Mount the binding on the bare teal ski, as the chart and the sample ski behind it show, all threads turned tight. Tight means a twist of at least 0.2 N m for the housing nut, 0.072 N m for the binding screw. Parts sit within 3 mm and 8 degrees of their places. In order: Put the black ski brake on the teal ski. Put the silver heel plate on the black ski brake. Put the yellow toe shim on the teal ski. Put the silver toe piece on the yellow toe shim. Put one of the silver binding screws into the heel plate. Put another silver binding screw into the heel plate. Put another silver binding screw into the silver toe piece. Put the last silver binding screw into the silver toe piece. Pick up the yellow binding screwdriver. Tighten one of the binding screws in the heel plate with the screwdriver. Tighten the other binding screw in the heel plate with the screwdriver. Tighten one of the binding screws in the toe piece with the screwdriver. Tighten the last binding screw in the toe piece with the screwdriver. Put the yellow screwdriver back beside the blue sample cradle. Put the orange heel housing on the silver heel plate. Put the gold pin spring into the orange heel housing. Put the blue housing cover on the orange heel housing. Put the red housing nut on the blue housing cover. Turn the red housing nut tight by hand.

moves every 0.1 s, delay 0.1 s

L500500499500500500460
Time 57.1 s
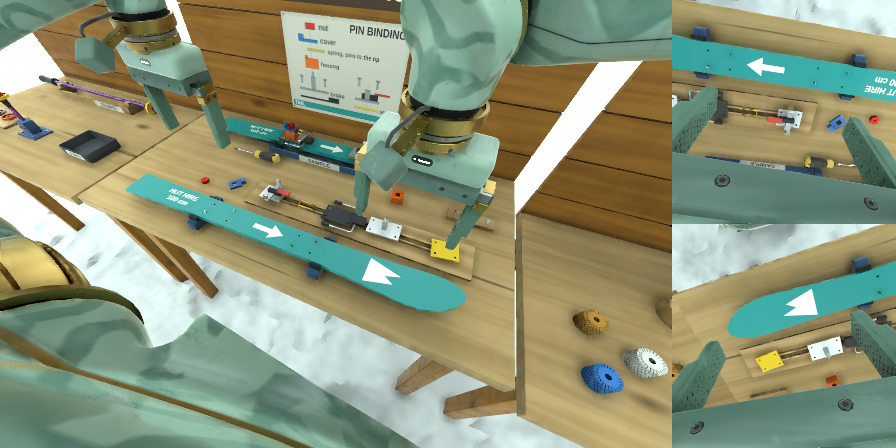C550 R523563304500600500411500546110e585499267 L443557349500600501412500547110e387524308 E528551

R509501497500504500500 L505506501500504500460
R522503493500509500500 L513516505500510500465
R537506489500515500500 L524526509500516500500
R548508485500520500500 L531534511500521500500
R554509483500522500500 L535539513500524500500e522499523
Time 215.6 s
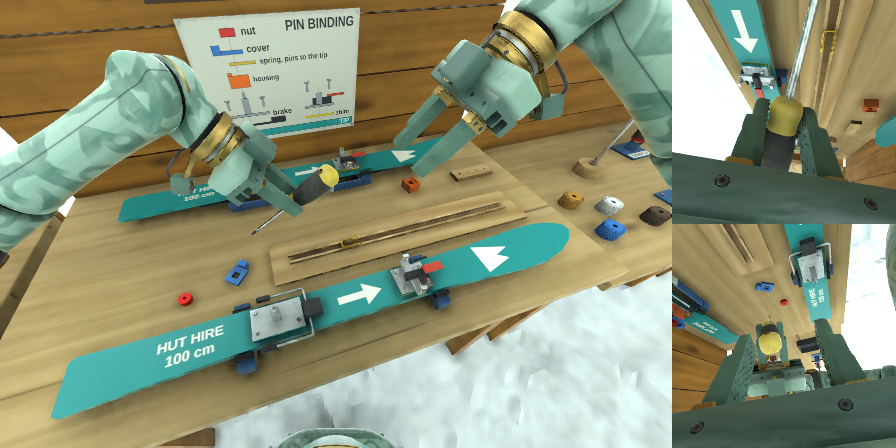C548 R519545323434575493511501401052e605546296 L490569324564576501499500600026e395555291 E500549

R465506501499512507500
R475513501
R483514500
R491508499
hold
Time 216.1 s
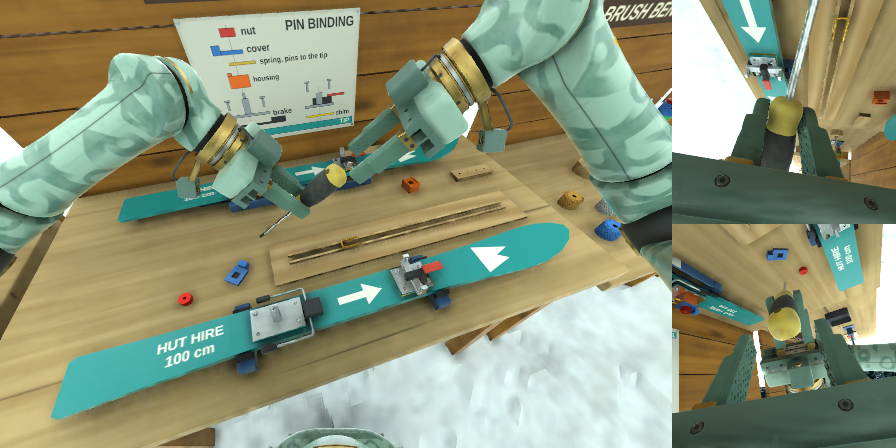C548 R506550323429571499501500400052e598553298 L491569323566575500499500600026e395556291 E500549

R500500500
R501500500500501500500
hold
hold
R492507499
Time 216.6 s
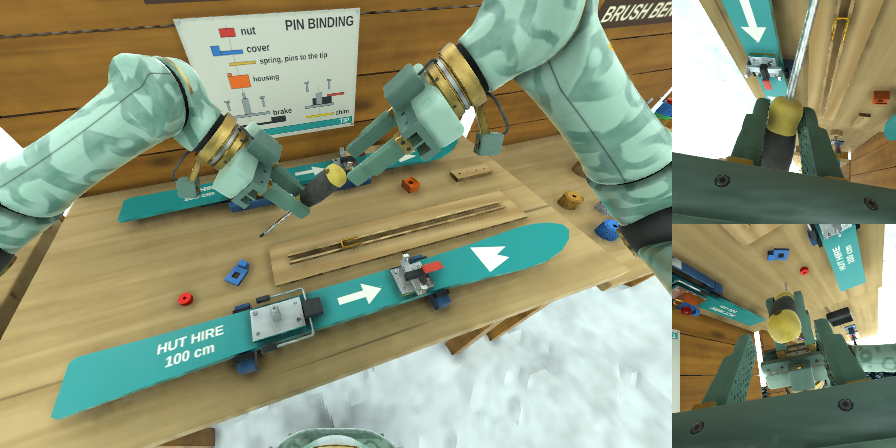C548 R506550323429571500500500400052e599553298 L491569323566575500499500600026e395556291 E500549

R484514499
R482516500501499501500
R484515500
R486514499500500500500
R486513499
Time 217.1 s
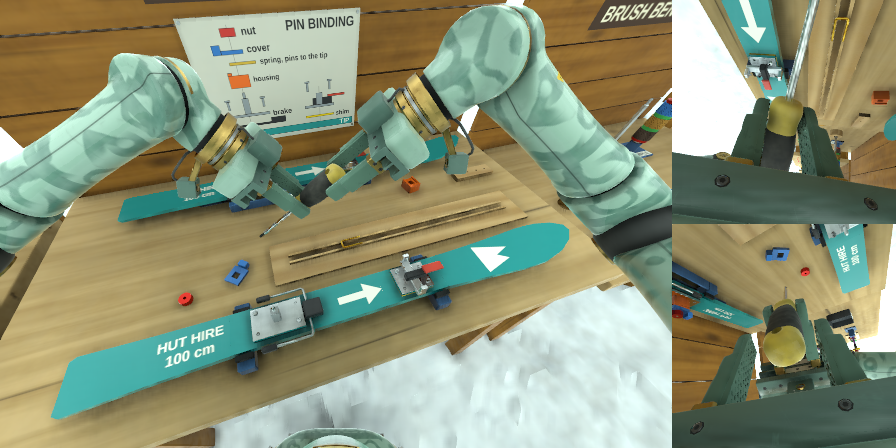C548 R498558323429570500501500400052e593558300 L491569323566575500499500600026e395556291 E500549

R488512499
R490509499
R494505499
hold
hold
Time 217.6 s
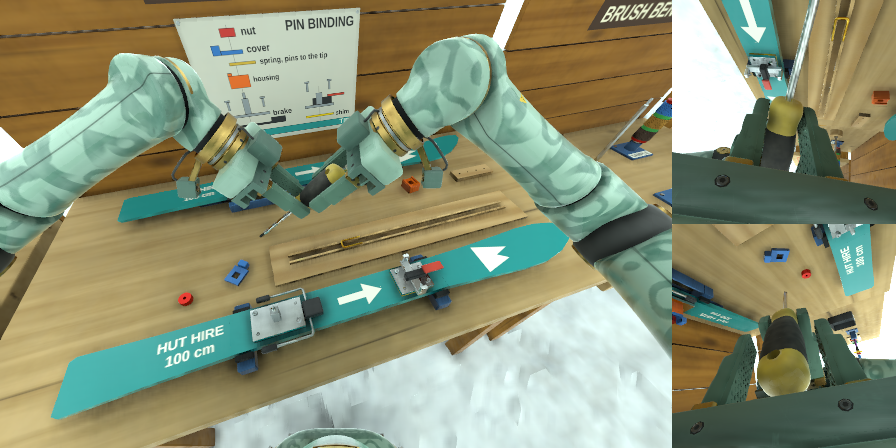C548 R493562323429570500501500400052e590561300 L491569323566575500499500600026e395556291 E500549

R500500500500500500460
R500500500500500500460
R500499499500500500462
hold
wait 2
L500500499500500500520
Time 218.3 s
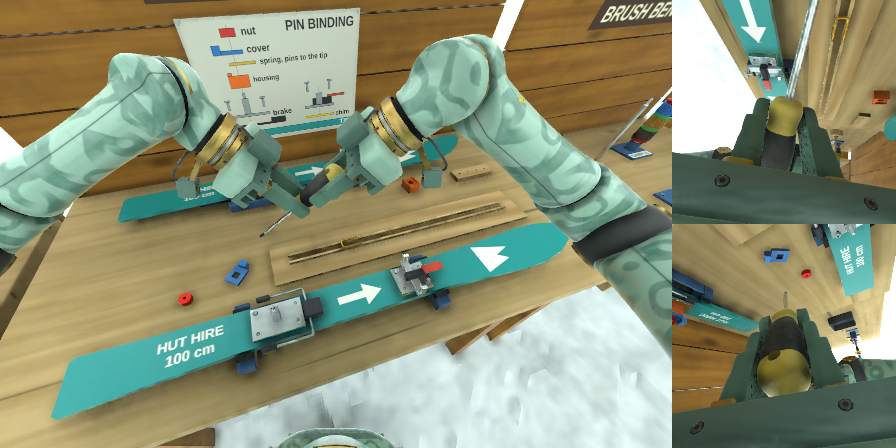C548 R493562323429570500501500400033e590561300 L491569323566575500499500600026e395556291 E500549

hold
hold
hold
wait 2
L493491500
L486483500
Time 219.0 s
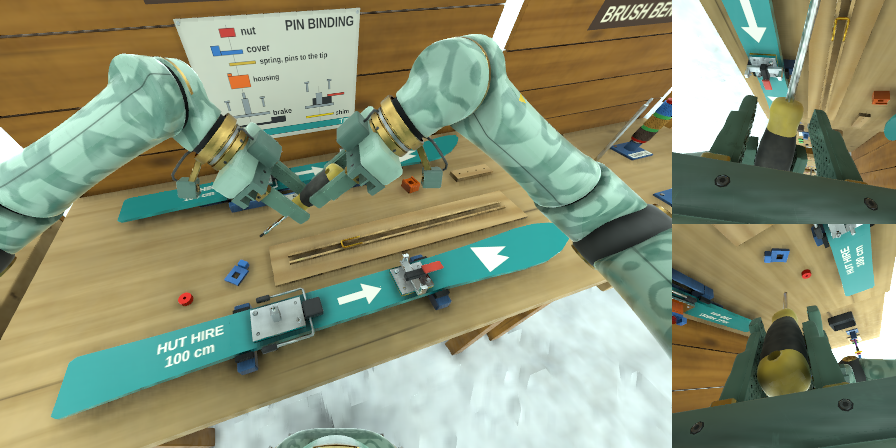C548 R493562323429570500501500400033e590560300 L489567323566575500499500600046e394555291 E500549

L483480499
L480483499500500501500
L471494499500500505500
L460505498500500510500
L449512497500500513500
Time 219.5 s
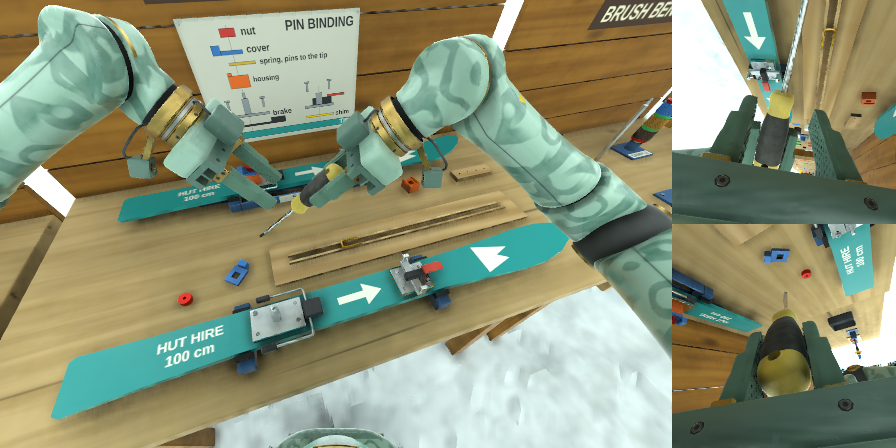C548 R493562323429570500501500400033e590560300 L472563323558581501499500600046e386548285 E500549

L443514497500500515500
L440515497499500517500
L440515497499501517500
L440514497500501516500
L440514497500500517500
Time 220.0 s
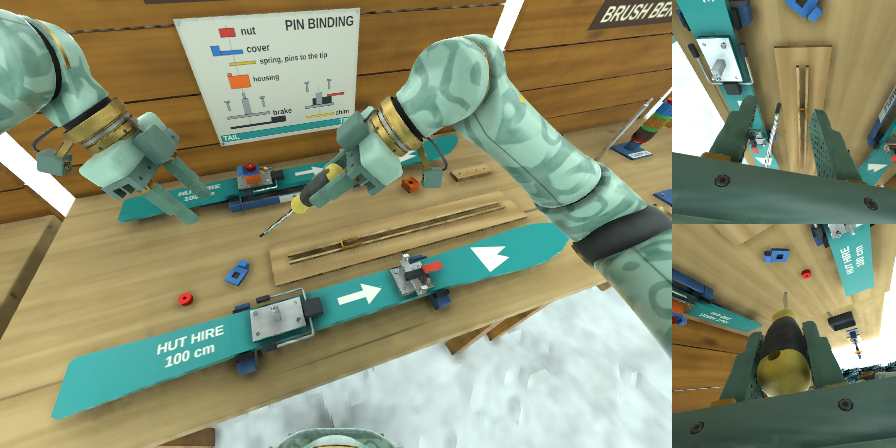C548 R493562323429570500501500400033e590560300 L443570322535594500499500600046e375543272 E500549

L440513497499500517500
L440513497499500517500
L443512497500500516500
R499500498500500499500 L449511497500500514500
R491499491500498491500 L461508498500500511500
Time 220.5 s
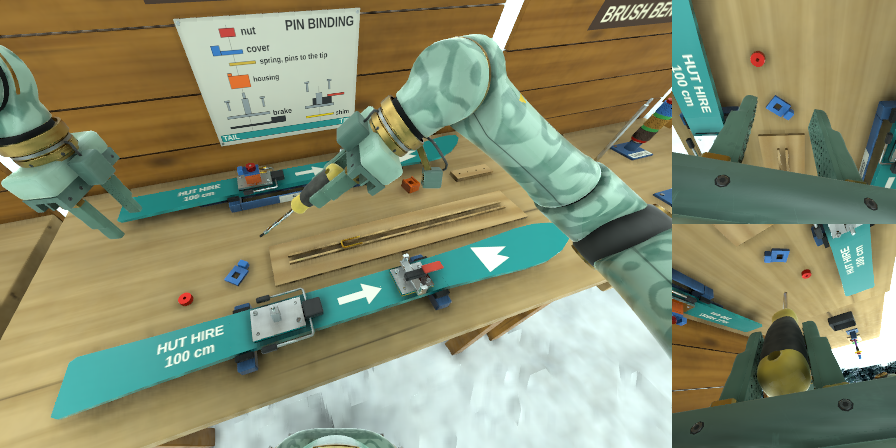C548 R493563323431572499501500400033e590560300 L409578321505600500499500600046e369540261 E500549

R481499484501493483500 L474505499500500508500
R476499487503483481500 L487503499
R475500493503473482500
R478501497504467486500
R480501500505465490500
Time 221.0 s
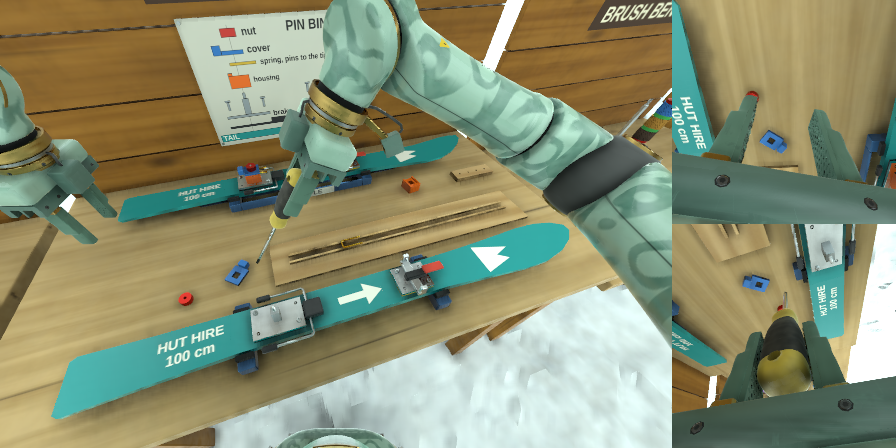C548 R481563318459590483539500408033e569539309 L405579320501600500499500600046e368540259 E500549

R481501500505464493500
R482501499505463495500
R483501497506462496500
R484500495506462498500
R484501494505463499500
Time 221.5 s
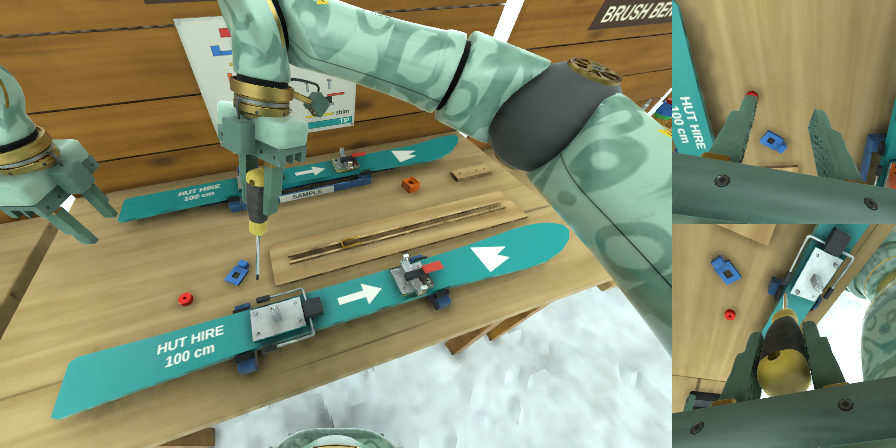C548 R470564316489595472593500462033e545524306 L405579320500600500499500600046e368540259 E500549

R486501493505465499500
R492500496503478500500 L500500500
hold
R501499500 L501499500
hold
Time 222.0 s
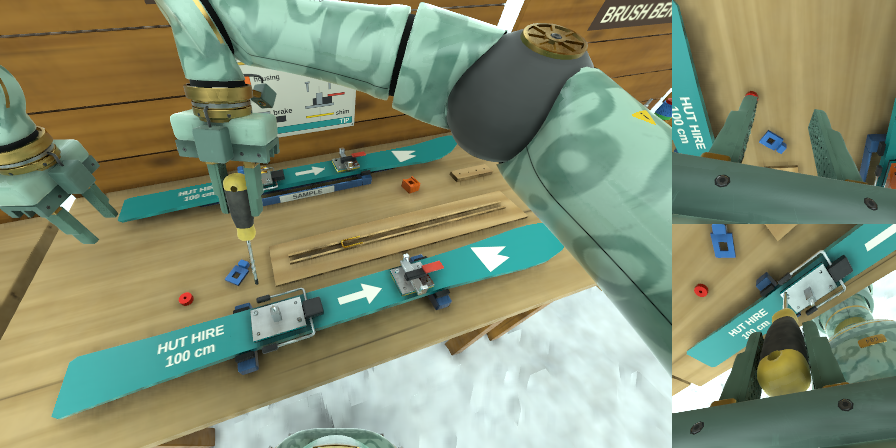C548 R467565315496596473599500488033e536520303 L405579321501600500499500600046e368540259 E500549

hold
hold
R500500499
hold
hold
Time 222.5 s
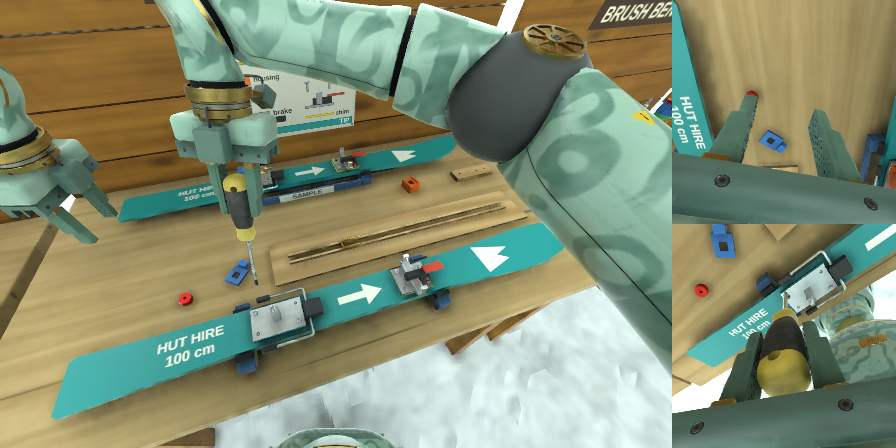C548 R467565315496596473599500487033e536520303 L405579321501600500499500600046e368540259 E500549

R500499499
hold
R500499499
R497499497502491500500
R493500493503475500500
R490501489504465500500
R490501488505463501500
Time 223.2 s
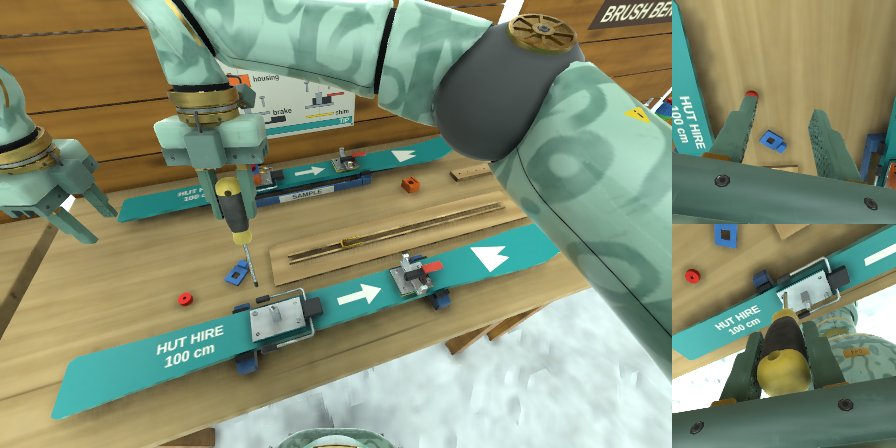C548 R464565312506597478596500527033e530518299 L405579321501600500499500600046e368540259 E500549

R492501488504463502500 L501499499500500501500
R494501488503462502500
R496501487503462502500
R497501487502462502500e499496497
R498501488501462503500e501498500
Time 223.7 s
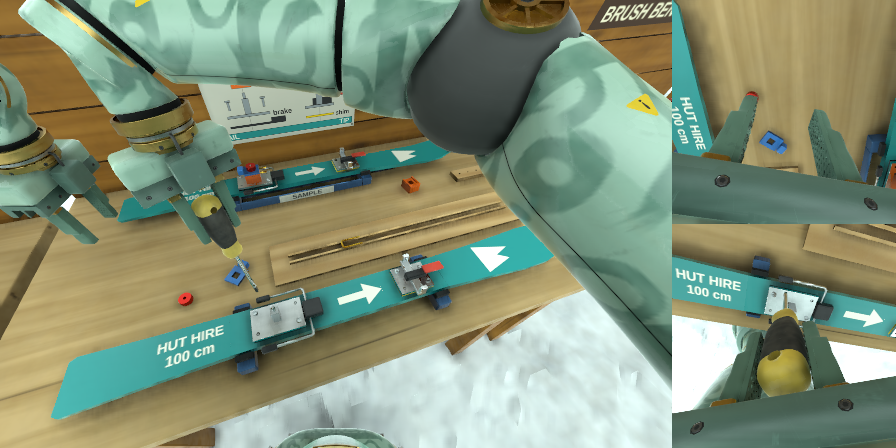C548 R461566306513599490560500580033e525514296 L405579320500600500499500600046e368540259 E500549

R500501489501462503500
R501500489501463503500
R502501490500463503500
R502501491499462503500 L500500500
R503501492499462503500
